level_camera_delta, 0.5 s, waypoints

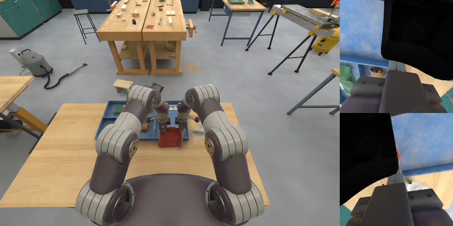R 78 788 471, 0 100 0, -1 0 100, 4. L -41 786 466, 1 100 -1, 1 -1 -100, 5. Base. Head 0 52. Camera 1689, 0 79 61, 100 0 0

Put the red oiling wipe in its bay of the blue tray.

R500498497500500500501 L500499497500500500495 B534500500
